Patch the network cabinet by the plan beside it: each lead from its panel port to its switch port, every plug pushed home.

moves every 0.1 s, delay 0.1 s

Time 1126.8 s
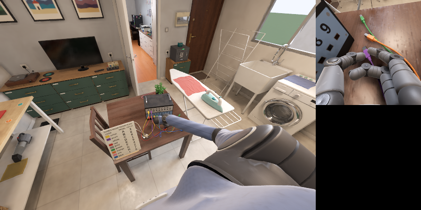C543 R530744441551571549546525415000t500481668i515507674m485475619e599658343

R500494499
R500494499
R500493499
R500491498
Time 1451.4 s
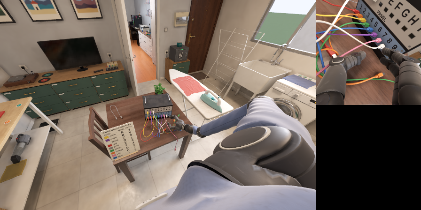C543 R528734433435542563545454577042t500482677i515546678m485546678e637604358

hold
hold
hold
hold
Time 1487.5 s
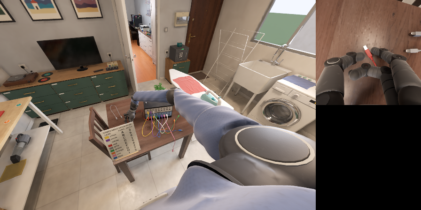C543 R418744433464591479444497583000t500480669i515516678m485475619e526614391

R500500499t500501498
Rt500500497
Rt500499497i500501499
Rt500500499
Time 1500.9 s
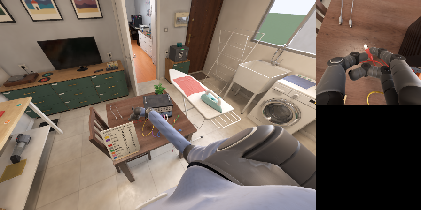C543 R436725437470585543585503553000t500488667i515512676m485475619e552680328

R489523517498503495500e483488524
R487518520498505496500e479488524
R484515521499507498500e477488523
R483511523500508498500e475486522
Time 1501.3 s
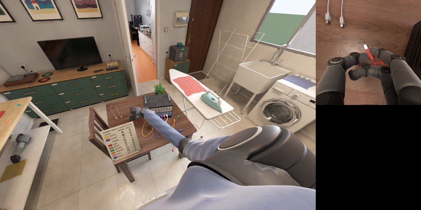C543 R430734446478588542589500546000t500488667i515512676m485475619e544675337

R482508524500508499500e472485522
R481506525500509499500e469483522
R482505525500509499500e468482522
R483503526500508499500e467480522
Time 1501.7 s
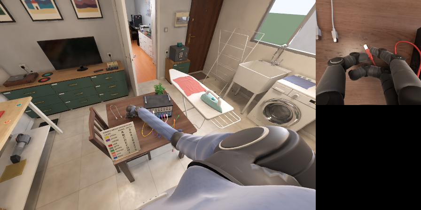C543 R423739457485589543594498535000t500488667i515512676m485475619e532669346

R483502527499507499500e465479522
R483501527499507499500e463476522
R483500527500506499500
R483500527500506499500
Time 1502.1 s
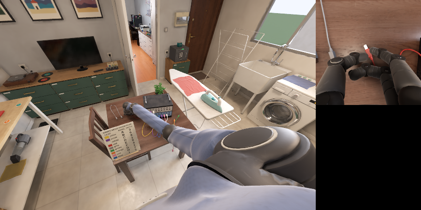C543 R417740469491590543597497525000t500488667i515512676m485475619e517659354

R483501526499507499500
R485504522500505499500
R487506517
R492505510500501500500
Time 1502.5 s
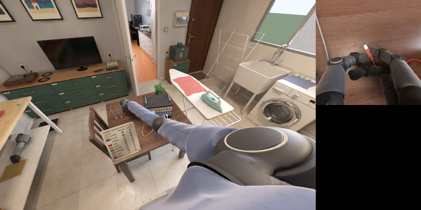C543 R411743480496590542598496519000t500489667i515512676m485475619e501647361

R496501504
R498502500
R498502500
hold
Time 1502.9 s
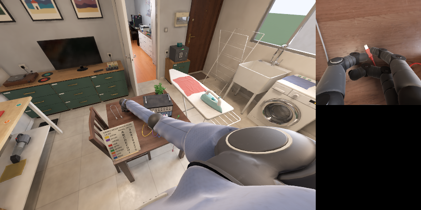C543 R409743482496590542598496518000t500489666i515513676m485475619e496643363

hold
hold
R500503498
R500504498
hold
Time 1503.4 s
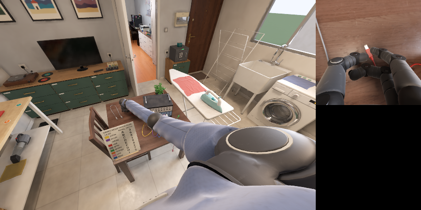C543 R409743482496590543598496518000t500489666i515513676m485475619e496643363

Rt500497502
Rt500497501
Rt500497500
R500504497t500489501i500504499
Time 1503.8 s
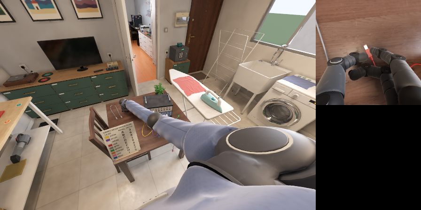C543 R409744483496590543598496518000t500487667i515511675m485475619e495643363

Rt500488500i500510500
Rt500489499i500511501
Rt500489500i500515504
Rt500487500i500518505
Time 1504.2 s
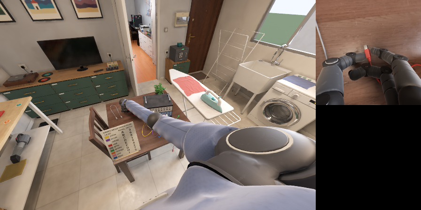C543 R409744482496590543598496518000t500478664i515515674m485475619e495643363

R502502497500500500500t500486502i500518505
R502502497t500489503
Rt500498504i500511504
Rt500501503i500504503
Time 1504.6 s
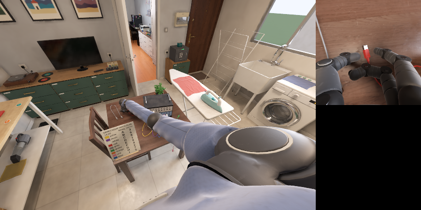C543 R409743482496590543598496518012t500466665i515525676m485475619e496643363

hold
hold
hold
R503494499
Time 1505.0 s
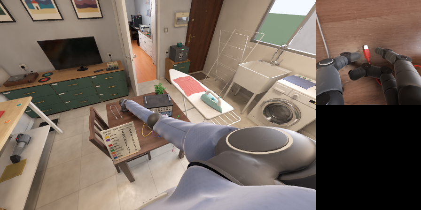C543 R408743482495590543598497518011t500467667i515526678m485475619e496643363

R503483499e507499503
R501474499i500493499e509500504
R500473497e506499503
R500481497i500494499
